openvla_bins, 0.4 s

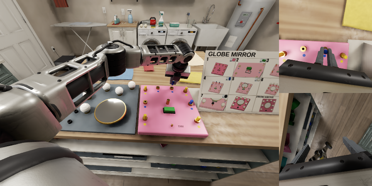R 464 290 179, 15 66 74, 53 58 -62, 110. L 195 -64 608, 7 46 89, 98 15 -16, 13. Base. Head 28 43. Camera 1350, 0 -73 -68

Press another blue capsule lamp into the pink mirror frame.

128 128 128 128 128 128 255 129 134 133 128 128 128 1 128 128 128 128 128
